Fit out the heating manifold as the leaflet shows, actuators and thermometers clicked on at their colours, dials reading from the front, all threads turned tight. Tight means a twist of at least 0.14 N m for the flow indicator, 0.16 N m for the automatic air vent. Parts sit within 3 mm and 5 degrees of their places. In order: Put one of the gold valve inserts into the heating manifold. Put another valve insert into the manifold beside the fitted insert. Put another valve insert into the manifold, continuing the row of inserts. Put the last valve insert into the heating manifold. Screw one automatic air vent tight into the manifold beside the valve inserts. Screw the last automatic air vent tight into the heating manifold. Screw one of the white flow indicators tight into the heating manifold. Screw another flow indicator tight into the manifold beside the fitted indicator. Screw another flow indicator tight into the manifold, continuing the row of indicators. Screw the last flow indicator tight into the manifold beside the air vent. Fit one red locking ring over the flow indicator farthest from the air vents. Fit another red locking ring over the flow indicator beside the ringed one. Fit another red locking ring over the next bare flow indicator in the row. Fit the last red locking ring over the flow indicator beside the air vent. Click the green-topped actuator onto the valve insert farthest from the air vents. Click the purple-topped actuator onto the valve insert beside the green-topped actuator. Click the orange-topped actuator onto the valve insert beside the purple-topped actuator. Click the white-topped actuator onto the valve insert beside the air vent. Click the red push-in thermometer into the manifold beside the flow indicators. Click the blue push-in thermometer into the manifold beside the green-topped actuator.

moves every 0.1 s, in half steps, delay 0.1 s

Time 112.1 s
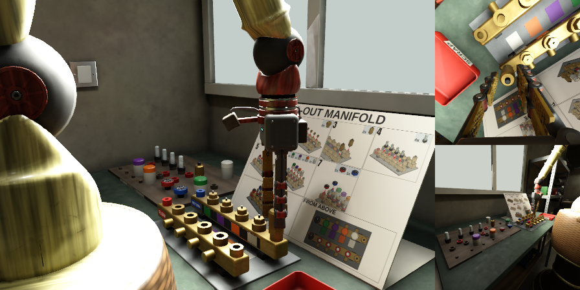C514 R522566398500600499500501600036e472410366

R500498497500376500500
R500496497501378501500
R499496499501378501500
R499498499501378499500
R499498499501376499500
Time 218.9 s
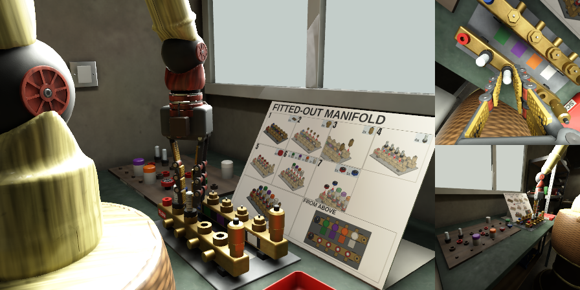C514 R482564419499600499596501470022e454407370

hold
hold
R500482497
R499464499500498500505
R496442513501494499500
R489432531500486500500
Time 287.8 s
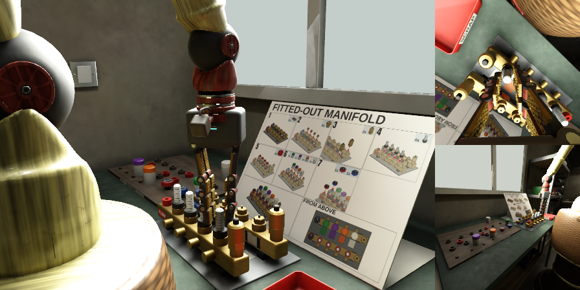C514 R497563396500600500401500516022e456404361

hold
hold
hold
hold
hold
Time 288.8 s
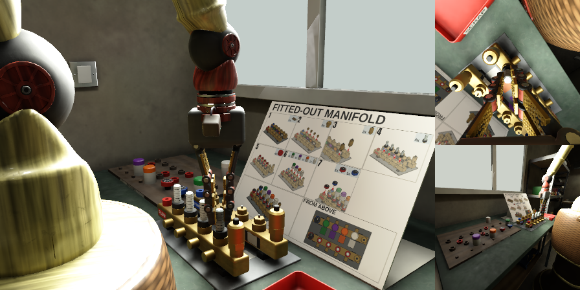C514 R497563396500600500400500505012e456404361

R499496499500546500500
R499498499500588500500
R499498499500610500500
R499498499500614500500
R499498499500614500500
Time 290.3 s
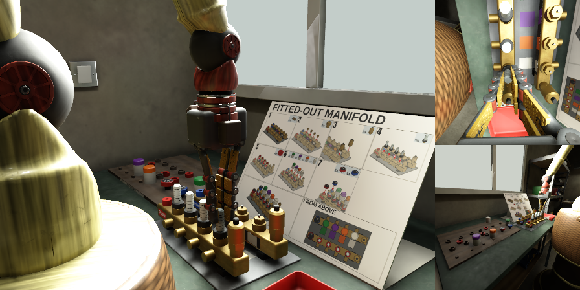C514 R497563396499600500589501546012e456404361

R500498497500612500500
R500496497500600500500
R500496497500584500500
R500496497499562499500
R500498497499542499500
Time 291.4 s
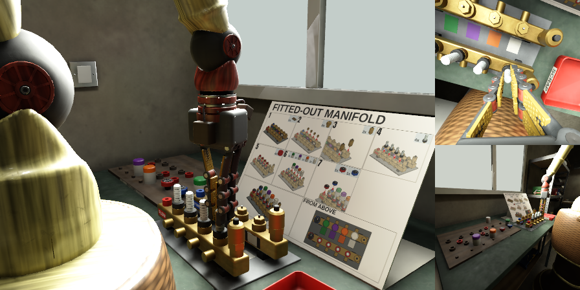C514 R497563396499600500581501441012e457404361

hold
hold
R499498496
hold
hold
hold
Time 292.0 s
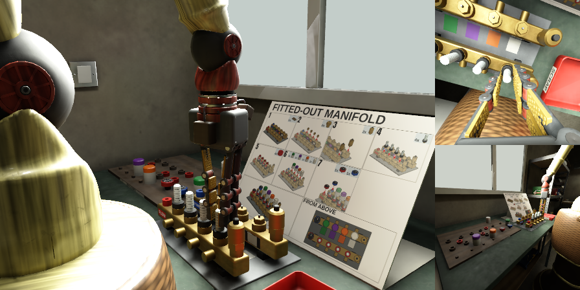C514 R497563396499600500581501441022e457404361

hold
hold
R499498499
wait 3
R499482496
R497466500501500499517
R494444514
R492434534500496500500
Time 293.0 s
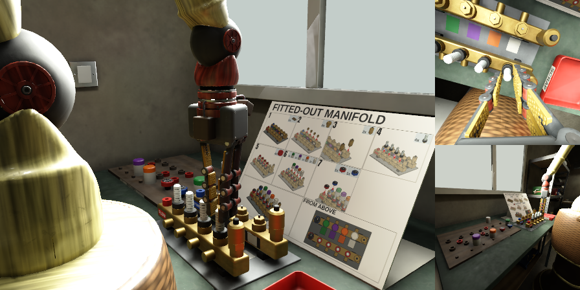C514 R497560396499600500581501441022e454403359

R487446572499490501500
R483468599499484501500
R486488582501486501500
R492496542
R493496516501498501500
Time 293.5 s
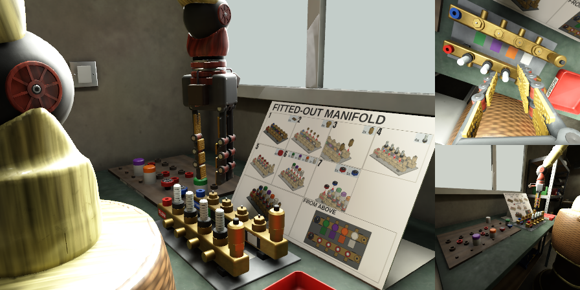C514 R494550413500600499586500448039e451401360

R494492511501498501500
R496494516501496501500
R497502517
R496504516500496500500
R496502516
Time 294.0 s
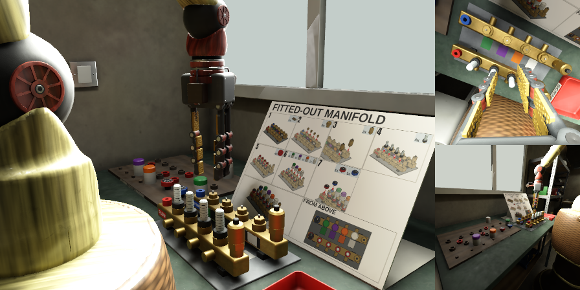C514 R493550418499600499587501451039e452402363

R494500514503498500500
R496500513503498500500
R496500513501496501500
R496498516500496500500
R496498516
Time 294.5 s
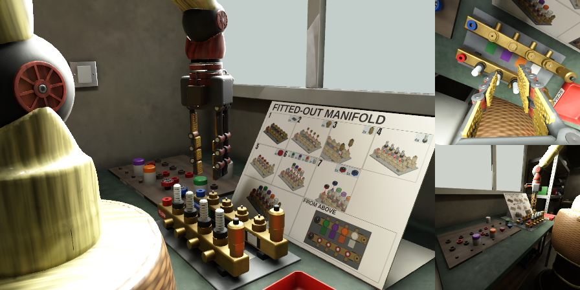C514 R492551423499600500588501453039e454403366

R497498514500498500500
R496500518501496501500
R489508557501488501500
R480516599501482501500
R473522626501480501500
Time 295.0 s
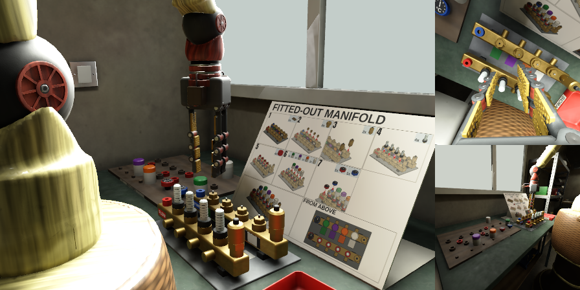C514 R491552430498600500590501457039e456404372

R473522632503478500500
R473520629501478499500
R473520626501480499500
R472520627503480500500
R473522629503480500500
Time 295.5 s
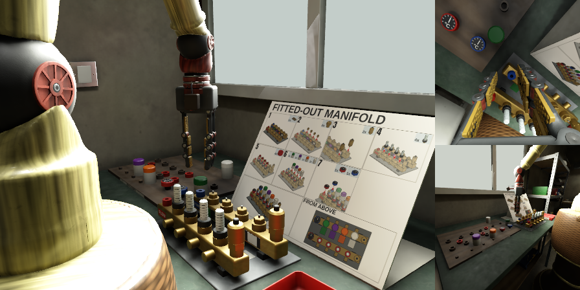C514 R484559465499600498597501475039e459414397

R473522629504478499500
R475522627503478500500
R475524627503478500500
R476528626503480500500
R478532613503482500500
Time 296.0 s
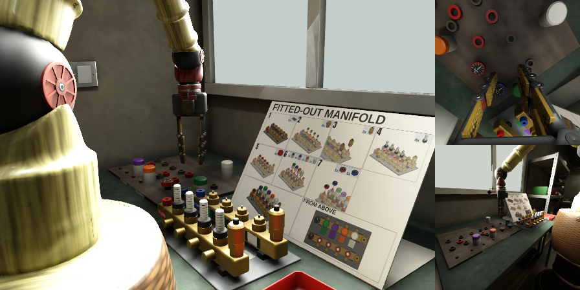C514 R478566499500600498600500495039e458429421

R480534599504484501500
R485536572504488501500
R489534548503492500500
R496526524
R499518510
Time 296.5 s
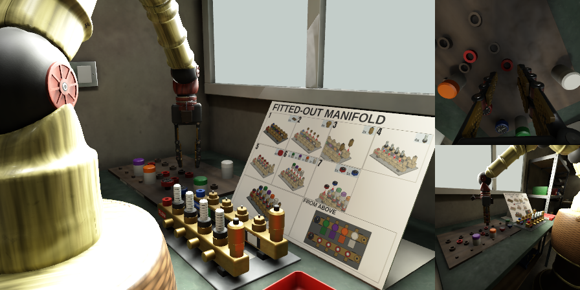C514 R473576522499600498600501508039e457447437

hold
R499500499
hold
Re503492520
hold
hold
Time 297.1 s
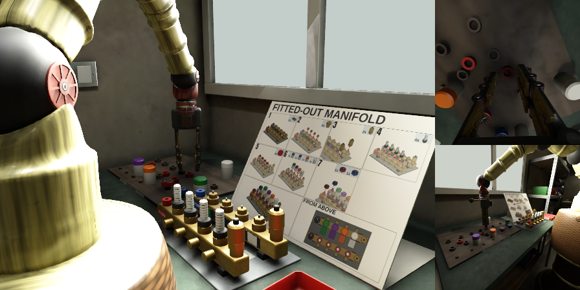C514 R473579524499600499600501508039e457449439

R499502496
R497510497
R497518497
R499520499
R500514497
R500508497
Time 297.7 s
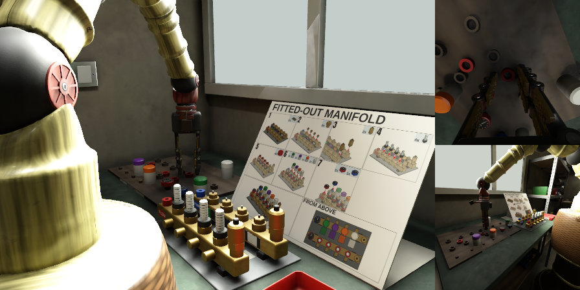C514 R473582524499600499600501508039e457451440

hold
hold
R497496497501500499482
hold
R499496496500500500500
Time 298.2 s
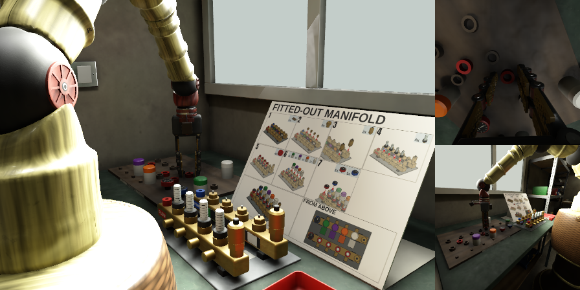C514 R473584524500600499600500508039e457452440

hold
hold
hold
hold
hold
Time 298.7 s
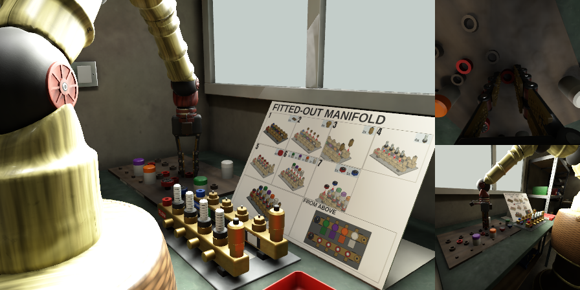C514 R473584524500600499600500508025e457452440

hold
hold
R499482496
R499462493
R500438472
R500422443
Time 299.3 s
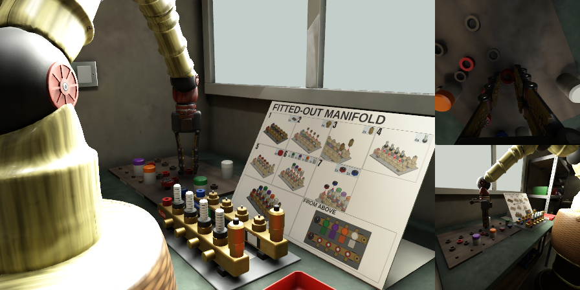C514 R473580523500600499600500508024e457450439

R500420409500498500500
R501430385
R501446371
R503456367497498500500
R503464367
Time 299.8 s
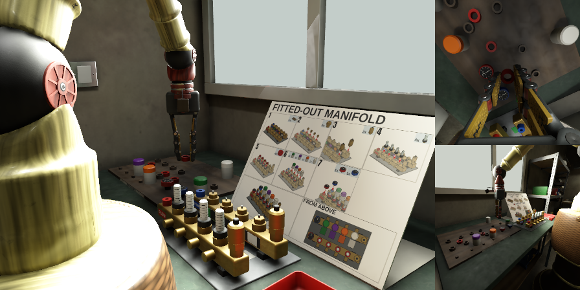C514 R473563497500600501600500509024e456428419

R501468366497498500500
R501468363497498500500
R501468363497496500500
R503470361
R503474364
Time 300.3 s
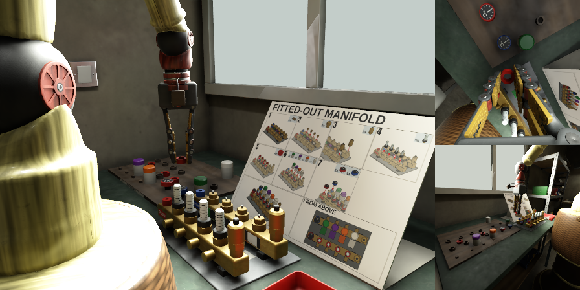C514 R474555462500600501599500511024e454411393

R501482371497498500500
R501492385
R501506411
R500516438
R499518465497498500500
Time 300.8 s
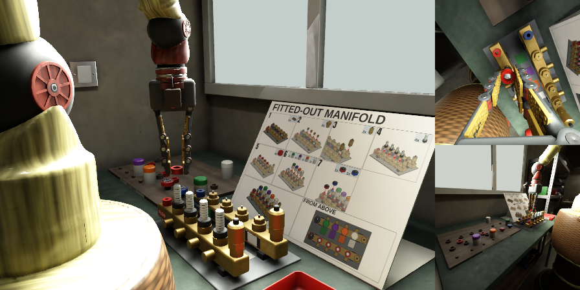C514 R474553433500600500599500512024e450404371

R500516483
hold
hold
hold
hold
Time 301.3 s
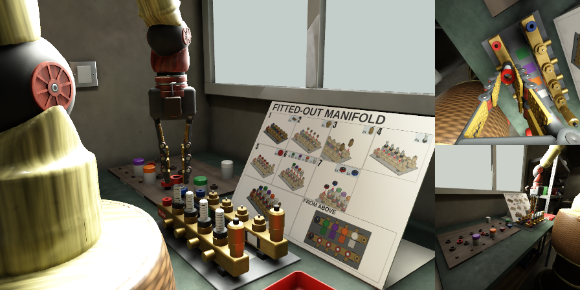C514 R474556430500600499599501513024e450404371

R500502497
R499506499
R499510499
R499510499
R500516497
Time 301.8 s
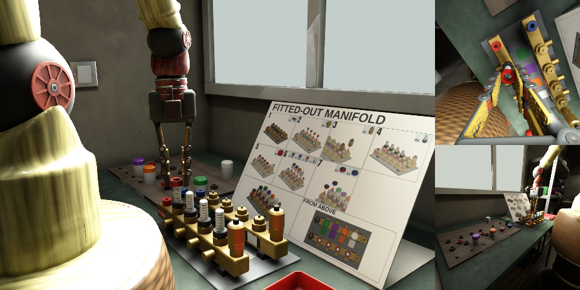C514 R474558430500600499599501513024e451405372

R500522497
R499528496
R499530499
R499526499
R499520496
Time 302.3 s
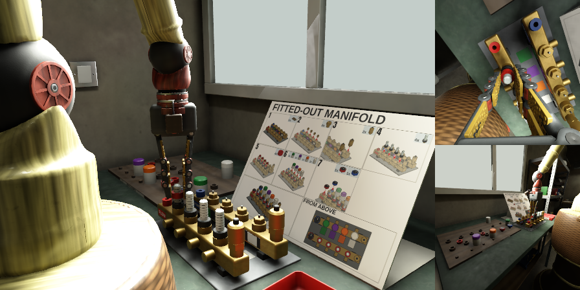C514 R474566430499600499599501513024e453408378

R499510496
hold
hold
R499500499500500500512
hold
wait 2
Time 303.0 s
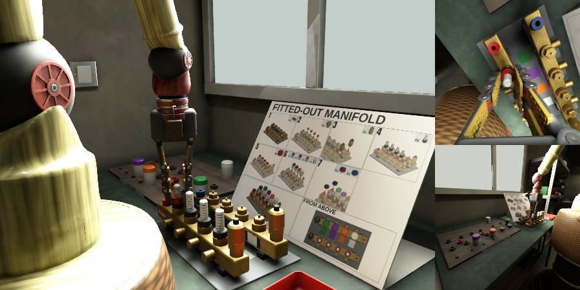C514 R474568430500600499599501513024e454409380

hold
hold
hold
hold
hold
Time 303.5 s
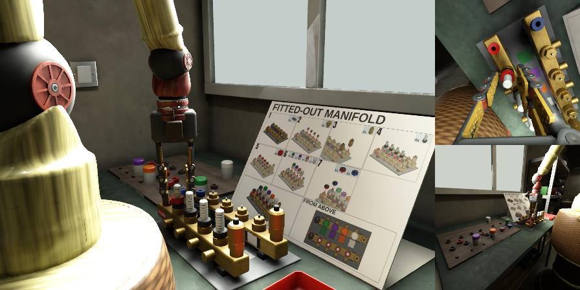C514 R474568430500600499599501513036e454409380

hold
R500482497
R499462499
R497438503
R496424513500500500503
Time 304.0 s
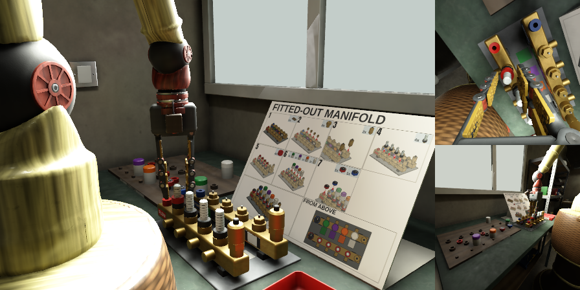C514 R474563430500600499599500513036e453408377

R492434548
R487458586
R482490617
R479510629
R479524629
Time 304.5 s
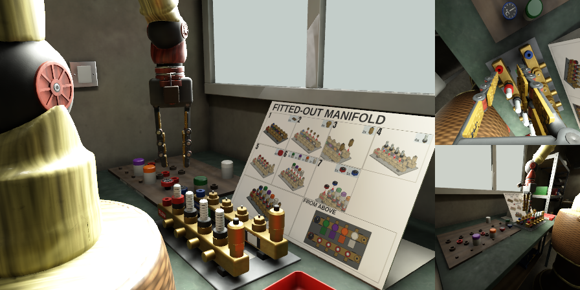C514 R471553450500600499599500513036e451406380

R480528624
R479534623
R478534624
R480540624
R480544622
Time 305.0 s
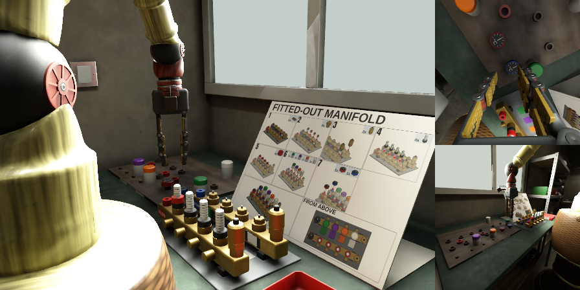C514 R466562484500600498599500513039e452419407

R482546612
R485546595
R489544568
R493540544
R496528521
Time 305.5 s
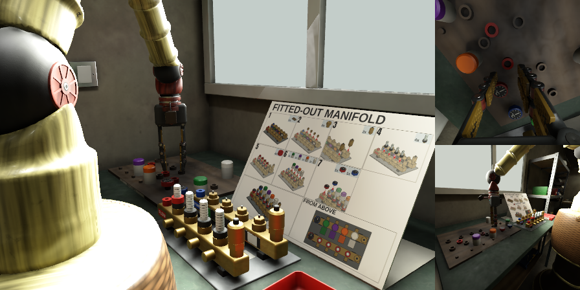C514 R463575510500600498599501513039e452437429

R499518507
hold
R500500497
hold
hold
R500504497
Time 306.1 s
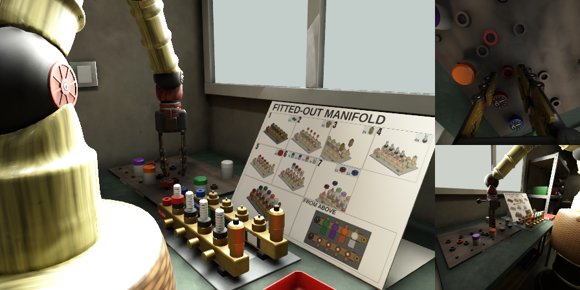C514 R462579512500600499599500513039e452441432

R500512497
R500518497
R499518499
R499516496
R499510496
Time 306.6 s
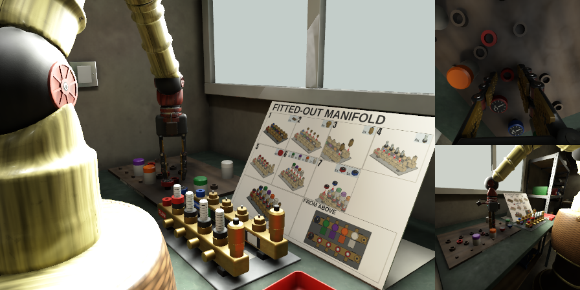C514 R463582512500600499599500513039e452443433

hold
hold
R499494499500500500481
R499496499
hold
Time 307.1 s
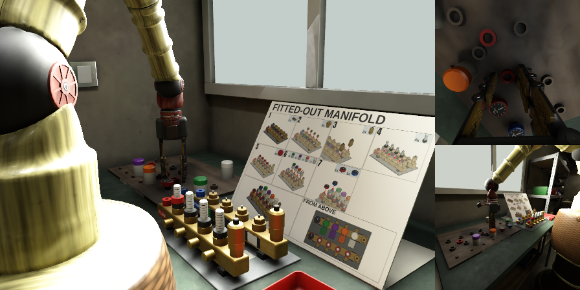C514 R462584512500600499599500513039e452444434

hold
hold
hold
hold
hold
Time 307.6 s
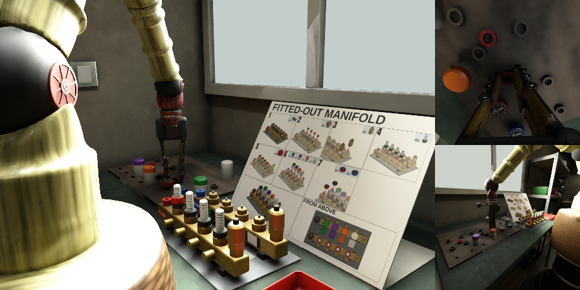C514 R462584512500600499599500513024e452444434

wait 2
R499482496
R499466496
R500442489
R504428473
R511418443
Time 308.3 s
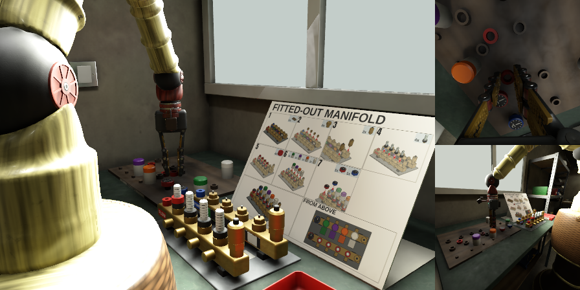C514 R463576511500600499599500513024e452440431

R517424409
R521438388
R524452383
R524464377497498500500
R524470377
